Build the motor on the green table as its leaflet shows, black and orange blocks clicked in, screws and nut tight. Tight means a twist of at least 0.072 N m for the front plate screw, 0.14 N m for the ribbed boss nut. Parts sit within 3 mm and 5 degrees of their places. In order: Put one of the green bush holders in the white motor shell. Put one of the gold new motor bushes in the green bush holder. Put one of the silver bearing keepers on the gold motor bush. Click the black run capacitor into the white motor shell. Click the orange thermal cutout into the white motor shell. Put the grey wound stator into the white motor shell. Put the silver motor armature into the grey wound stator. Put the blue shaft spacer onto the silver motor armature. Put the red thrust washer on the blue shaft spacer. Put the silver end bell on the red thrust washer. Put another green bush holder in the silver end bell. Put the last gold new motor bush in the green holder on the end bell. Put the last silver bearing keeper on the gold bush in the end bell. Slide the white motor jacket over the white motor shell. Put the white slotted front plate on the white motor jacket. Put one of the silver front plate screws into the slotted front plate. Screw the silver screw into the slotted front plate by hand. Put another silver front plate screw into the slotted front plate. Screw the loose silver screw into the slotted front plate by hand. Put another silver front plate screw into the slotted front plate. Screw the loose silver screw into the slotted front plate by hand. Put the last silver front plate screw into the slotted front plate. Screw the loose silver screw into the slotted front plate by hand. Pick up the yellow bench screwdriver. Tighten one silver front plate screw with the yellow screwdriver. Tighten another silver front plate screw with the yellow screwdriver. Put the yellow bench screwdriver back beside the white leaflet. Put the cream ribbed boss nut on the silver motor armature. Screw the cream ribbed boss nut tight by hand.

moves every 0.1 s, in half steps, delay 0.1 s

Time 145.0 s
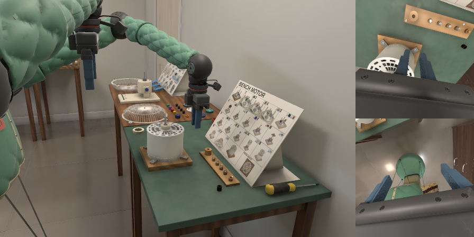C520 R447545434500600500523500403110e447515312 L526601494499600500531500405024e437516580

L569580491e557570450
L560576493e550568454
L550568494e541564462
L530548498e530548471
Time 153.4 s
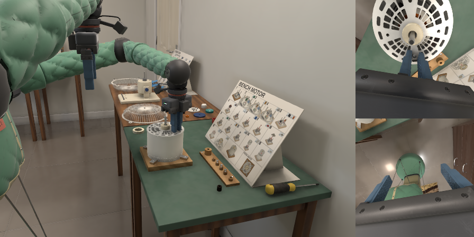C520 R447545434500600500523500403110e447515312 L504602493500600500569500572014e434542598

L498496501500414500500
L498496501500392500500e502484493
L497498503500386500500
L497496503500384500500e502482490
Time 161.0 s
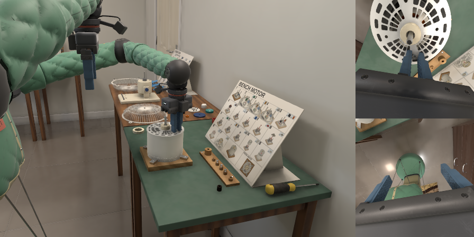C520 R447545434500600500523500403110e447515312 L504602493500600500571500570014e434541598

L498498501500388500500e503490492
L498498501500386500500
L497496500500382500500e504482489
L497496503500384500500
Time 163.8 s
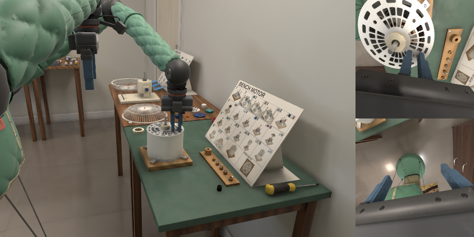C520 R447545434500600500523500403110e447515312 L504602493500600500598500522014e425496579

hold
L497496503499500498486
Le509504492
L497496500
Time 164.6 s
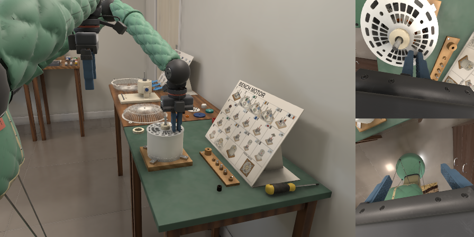C520 R447545434500600500523500403110e447515312 L504602493500600500597500523008e425497580

L497498500500612500500
L497498500500616500500e521560527
L496498498498618501500e520558525
L494498500498620501500
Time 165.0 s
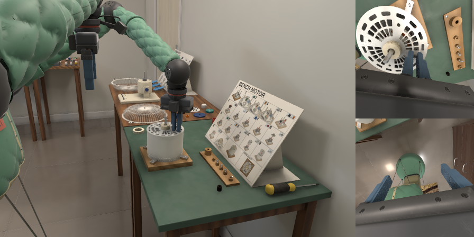C520 R447545434500600500523500403110e447515312 L504602493501600501585500448008e428506586

L494498500498618501500e517554520
L494498500500618500500
L494498500500616500500e517552514
L493498501501618502500
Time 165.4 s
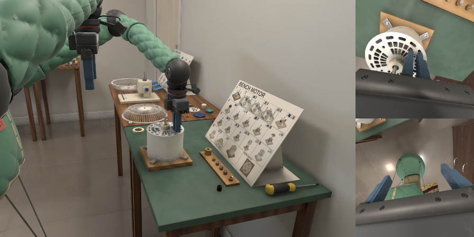C520 R447545434500600500523500403110e447515312 L504602493501600500518500402008e429515591

L494496502500616503500e516548510
L494496502500620503500
L494496502501616502500e514542507
L494496502500620500500e514540504
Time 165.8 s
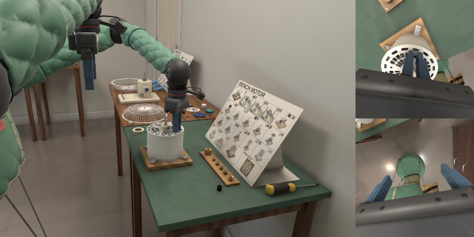C520 R447545434500600500523500403110e447515312 L504602493500600500440500420008e431522594

L495496504500620500500
L495496504501620502500e514540504
L495496504503620500500
L495496504502616499500e511532501
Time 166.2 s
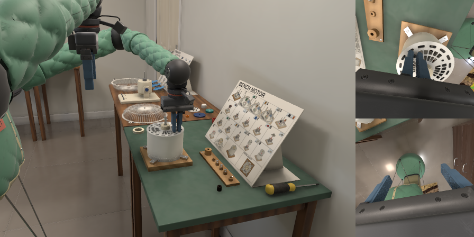C520 R447545434500600500523500403110e447515312 L504602493500600500400500492008e432529596

L497496505500616500500
L497496505500616500500e510532502
L497496505500618500500
L498496504502618499500e511530498
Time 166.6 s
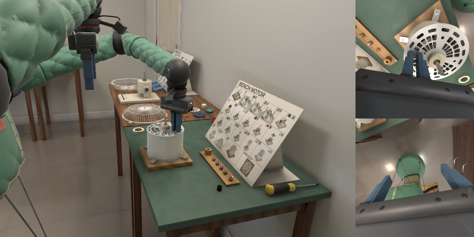C520 R447545434500600500523500403110e447515312 L504602493500600499427501568008e433534597

L498496504502616499500
L498496504502620499500e510528496
L498496504500616500500
L500496503500616500500e509526498
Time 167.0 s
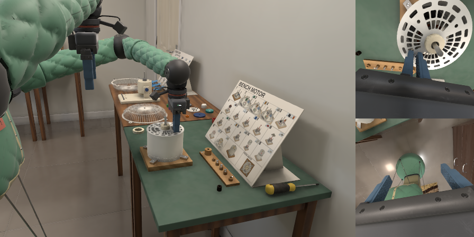C520 R447545434500600500523500403110e447515312 L504602493500600500501500600008e433539598

L500496503500616500500
L498496501500608500500e509520495
L498496501499572498500
hold
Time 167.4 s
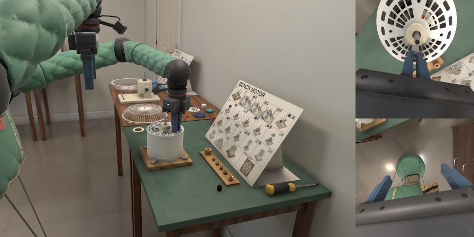C520 R447545434500600500523500403110e447515312 L504602493500600500571500570008e434542599

hold
hold
L498496501500500500510
L498496501500500500506
hold
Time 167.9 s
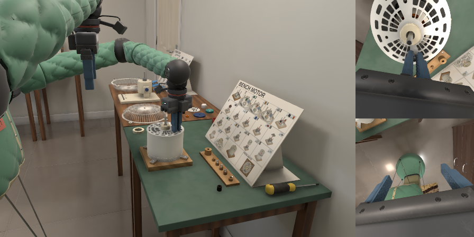C520 R447545434500600500523500403110e447515312 L504602493500600500575500566011e434542599

hold
L496498501500476500500
L496498501500432500500e505496493
L498498501500398500500
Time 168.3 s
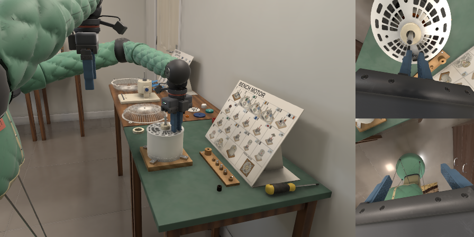C520 R447545434500600500523500403110e447515312 L504602493500600500566500575014e434542599

L498496501500384500500e502486493
L498498501500382500500
L497496500500382500500e502482490
L497496503500382500500
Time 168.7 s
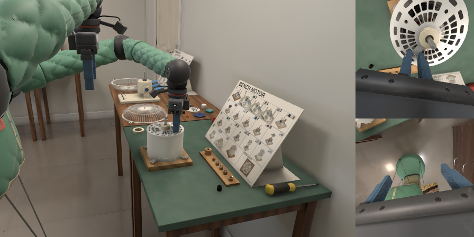C520 R447545434500600500523500403110e447515312 L504602493500600500491500600014e433537598

L497496503500384500500e502482490
L497498503500384500500
L497496500500384500500e504478486
L497498500500384500500
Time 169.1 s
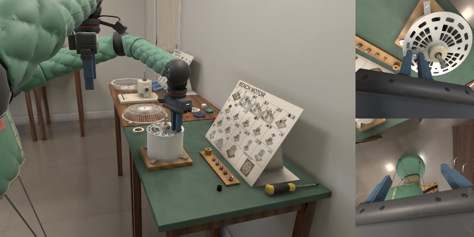C520 R447545434500600500523500403110e447515312 L504602493500600500420500560014e432532597

L498496501500384500500e502478487
L497498503500384500500
L498496501500384500500e502478487
L498496501500386500500
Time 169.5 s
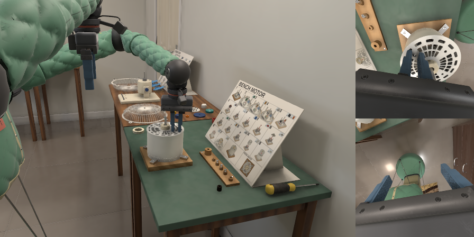C520 R447545434500600500523500403110e447515312 L504602493500600500402500482014e431527595

L498496501500382500500e502476485
L496498501500384500500
L497496500500384500500e501474483
L498498501500384500500
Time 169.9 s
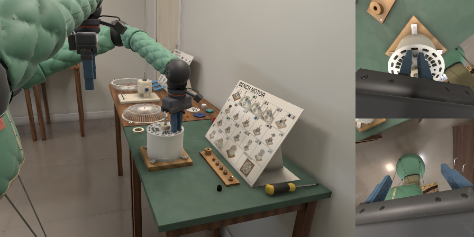C520 R447545434500600500523500403110e447515312 L504602493500600500447500415014e430520593

L498496501499384498500e500472482
L497498503499384498500
L497496503500384500500e500468476
L497496500500384500500
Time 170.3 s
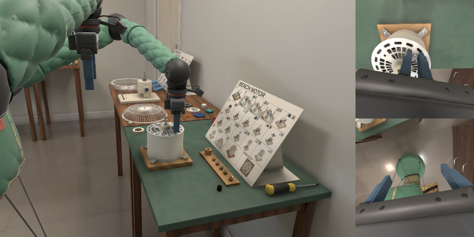C520 R447545434500600500523500403110e447515312 L504602493500600500527500404014e429513590

L497496500500384500500e501464470
L498498501499382498500
L497496503500382500500e499464469
L497496503500382500500
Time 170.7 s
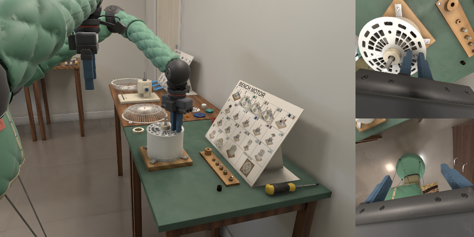C520 R447545434500600500523500403110e447515312 L504602493500600500589500455014e427504585

L498496501500382500500e500460463
L498496501499410498500
L497494500499452498500
hold
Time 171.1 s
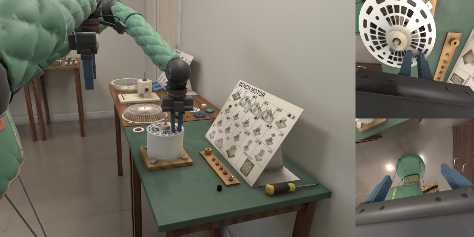C520 R447545434500600500523500403110e447515312 L504602493500600500597500525014e425497580

hold
L498498501500502500486
L498498501
hold
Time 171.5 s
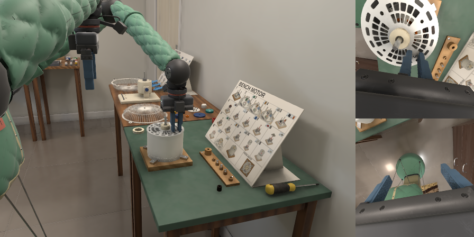C520 R447545434500600500523500403110e447515312 L504602493500600500596500526014e426497580

hold
hold
hold
L496496501500524500500
L496496501500568500500e515536514
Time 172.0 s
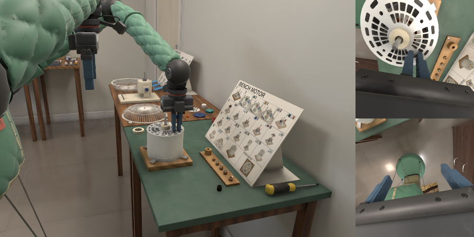C520 R447545434500600500523500403110e447515312 L504602493500600500597500525008e426498581

L496496501500602500500
L496496501500616500500e520556525
L496496501500616500500
L496496501500616500500e520554520
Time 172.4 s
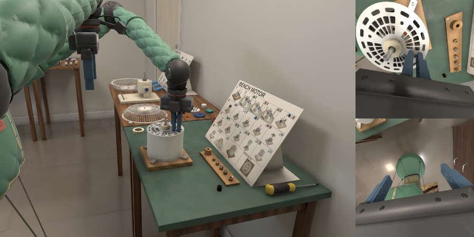C520 R447545434500600500523500403110e447515312 L504602493500600500590500455008e427506586

L496496501500616500500
L496496501498618501500e519554515
L496496501500616503500
L496496501501618502500e516546510
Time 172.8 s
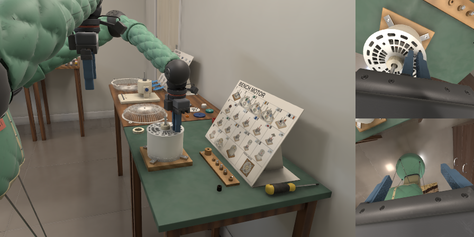C520 R447545434500600500523500403110e447515312 L504602493500600500528499404008e429515591

L496496501500618500500
L496496501500616500500e514540507
L495496504500618500500
L495496504500618500500e514538504
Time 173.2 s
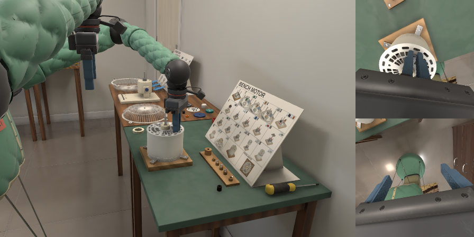C520 R447545434500600500523500403110e447515312 L504602493501600500447500415008e430522594

L495496504501616502500
L495496504501618502500e514538501
L497496503500614500500
L497496503500616500500e511532501
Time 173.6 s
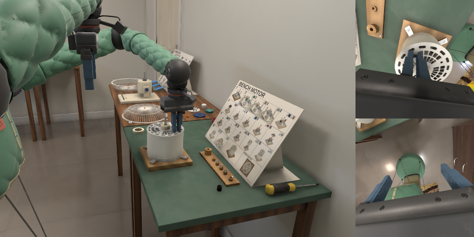C520 R447545434500600500523500403110e447515312 L504602493500600500402500482008e432529596

L497496503502616499500
L497496503502616499500e511532501
L497496503500614500500
L497496503500614500500e510530499
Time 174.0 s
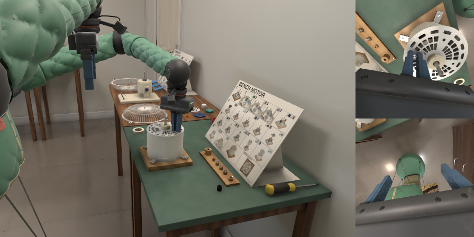C520 R447545434500600500523500403110e447515312 L504602493500600500420500561008e433534597

L497496503500618500500
L497496503500616500500e509526498
L497496503500616500500
L497496503500618500500e509526498
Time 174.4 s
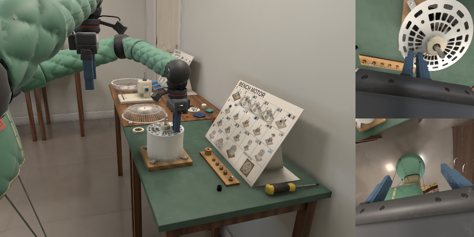C520 R447545434500600500523500403110e447515312 L504602493500600500490500600008e433539598

L497496503500618500500
L497496503500614500500e509524498
L497496503500592500500
L497496503500550500500
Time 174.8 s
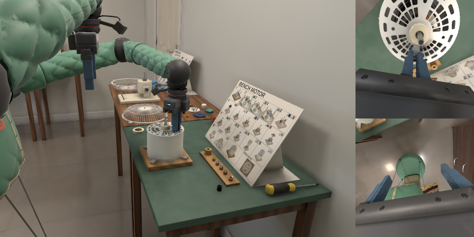C520 R447545434500600500523500403110e447514312 L504602493500600500567500575008e434543599

hold
hold
hold
L497496503500498500510
L497496503500498500506
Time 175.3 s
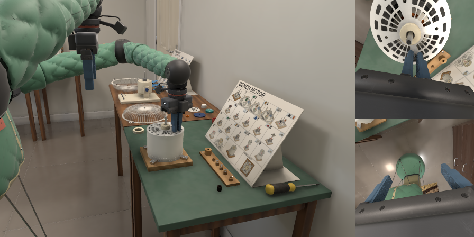C520 R447545434500600500523500403110e447515312 L504602493500600500576500565008e434543599

hold
hold
L497496500
hold
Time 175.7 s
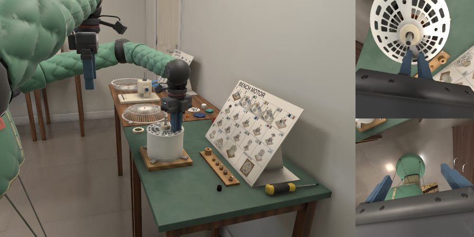C520 R447545434500600500523500403110e447515312 L504602493500600500575500566014e434543599

L499498498500476500500
L498498501500432500500e505492490
L498496501500398500500
L497496503500384500500e500484494
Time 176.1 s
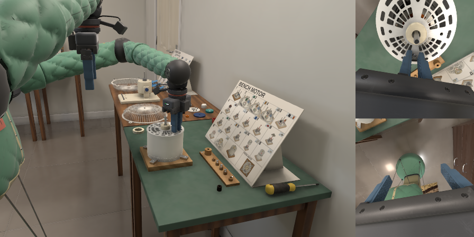C520 R447545434500600500523500403110e447515312 L504602493500600500543500590014e434541598

L496498501500384500500
L497496503500384500500e502486493
L498496501500386500500
L498496501502386499500e502480490
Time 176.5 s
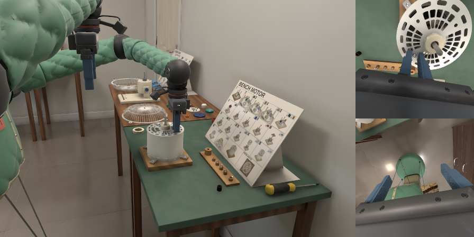C520 R447545434500600500523500403110e447515312 L504602493500600500462500593014e433537598

L497498500500384500500
L497496500500386500500e501480492
L497498503500386500500
L497498503500386500500e502478487
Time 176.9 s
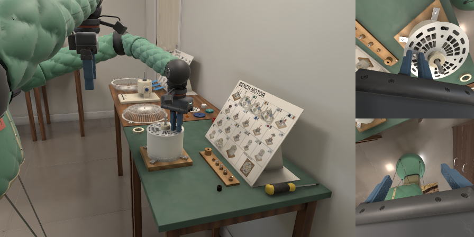C520 R447545434500600500523500403110e447515312 L504602493500600500406500535014e432532597

L498496501500386500500
L498496501500384500500e502480487
L497498500500384500500e501480489
L498496501500382500500
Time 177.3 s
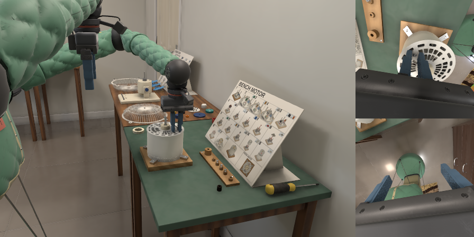C520 R447545434500600500523500403110e447515312 L504602493500600500411500455014e431526595

L497496500500386500500e502476485
L497498503500386500500
L497496503500386500500e501474483
L497498503499386498500
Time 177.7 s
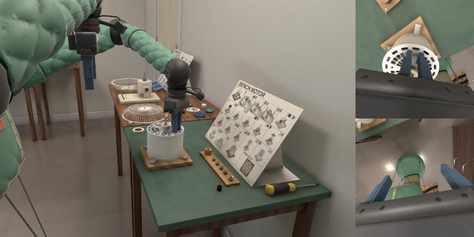C520 R447545434500600500523500403110e447515312 L504602493500600500471500404014e430520593

L498498501499384498500e500470479
L498498501500384500500
L497498500500384500500e502468475
L497498500500384500500
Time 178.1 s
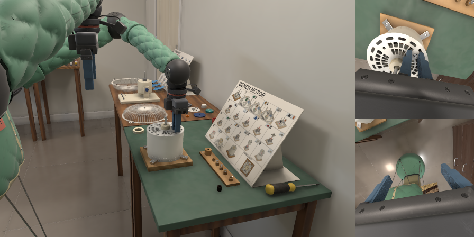C520 R447545434500600500523500403110e447515312 L504602493500600500552500415014e429512589

L497498503500386500500e500468473
L498498501499384498500
L498498501499384498500e499464469
L497500503500382500500
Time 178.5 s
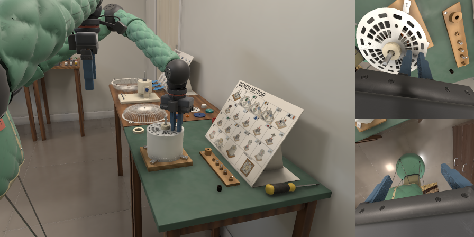C520 R447545434500600500523500403110e447515312 L504602493500600500598500480014e427503584

L497498503500410500486e502472469
L497498500500452500500
hold
hold
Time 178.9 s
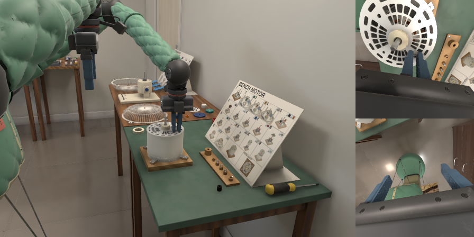C520 R447545434500600500523500403110e447515312 L504602493500600500598500521008e426498581

L497498503499508498500
L497498503500544500500
L496498501500582500500e517544520
L496498501500604500500
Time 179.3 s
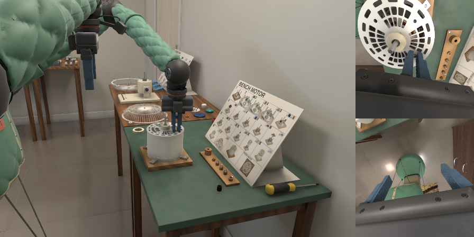C520 R447545434500600500523500403110e447515312 L504602493500600500600500492008e427502583

L497498500500608500500e520554523
L496498501498610501500e520554520
L496498501498610501500
L496498501500610500500e517550514
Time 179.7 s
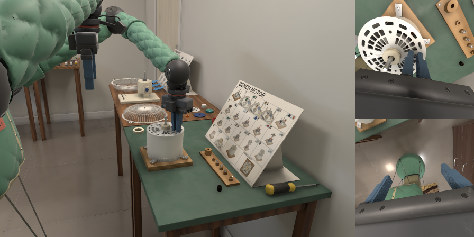C520 R447545434500600500523500403110e447515312 L504602493500600500567500425008e428510589

L496498501500612500500
L496498501500610500500e516546510
L496498501500608500500
L496498501501608502500e515540505
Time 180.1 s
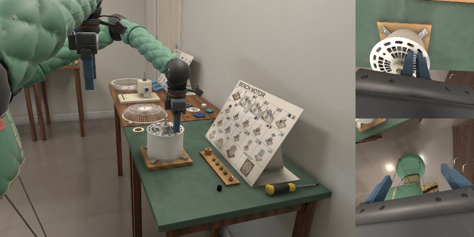C520 R447545434500600500523500403110e447515312 L504602493501600500494500400008e430518592

L496498501500608500500
L497498503500608500500e514538504
L495498504500610500500
L495498504500610500500e513536502
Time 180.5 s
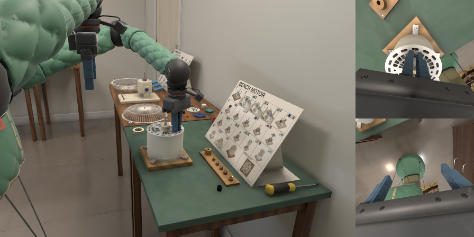C520 R447545434500600500523500403110e447515312 L504602493500600500426500432008e431524595

L495498504500610500500
L497498503502610499500e513534499
L497498503502608499500
L497498503502608499500e513532499
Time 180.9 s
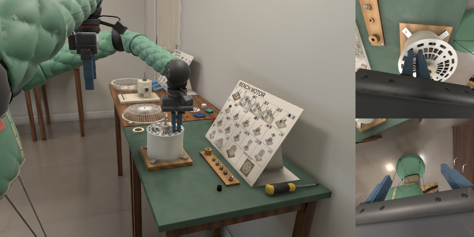C520 R447545434500600500523500403110e447515312 L504602493500600500400500503008e432530596

L497498503500610500500
L497498503500610500500e511530498
L497498503500608500500
L497498503500608500500e512528495
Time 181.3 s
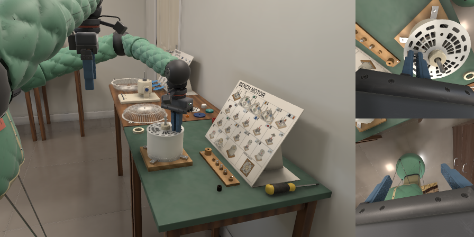C520 R447545434500600500523500403110e447515312 L504602493500600499431501572008e433535597

L497498503500610500500
L497498503502610499500e510526496
L497498503502610499500
L497498503500610500500e509526498
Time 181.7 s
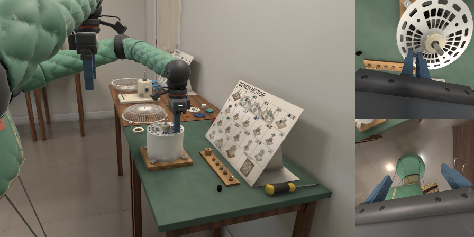C520 R447545434500600500523500403110e447515312 L504602493500600500502500600008e433539598

L497498503500602500500
L497498503500564500500
hold
L497498503500504500500
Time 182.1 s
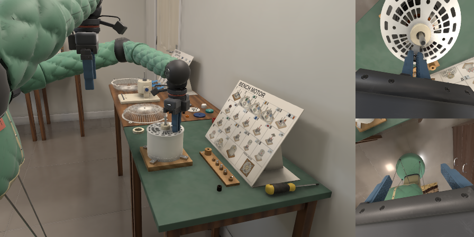C520 R447545434500600500523500403110e447515312 L504602493500600500548500588008e434542599

hold
L497498503500500500510
L497498503500500500506
hold
hold
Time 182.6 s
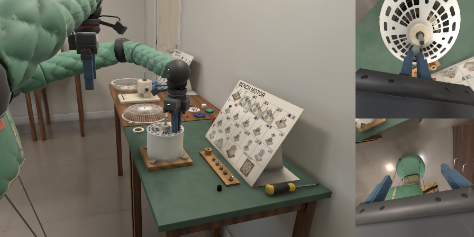C520 R447545434500600500523500403110e447515312 L504602493500600500548500588014e434542599

hold
hold
L500488500500490500500
L503478500500480500500e505490490
L509468498500472500500e507484486
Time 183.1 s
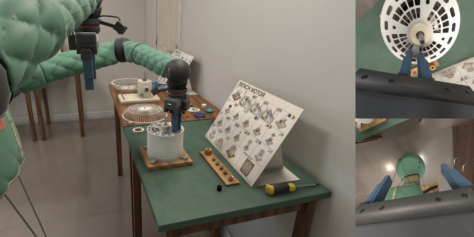C520 R447545434500600500523500403110e447515312 L504601493500600500542500591014e434541598

L516468497500466500509e511484480
L526474493500464500500
L536484493500462500500
L537492491500462500500
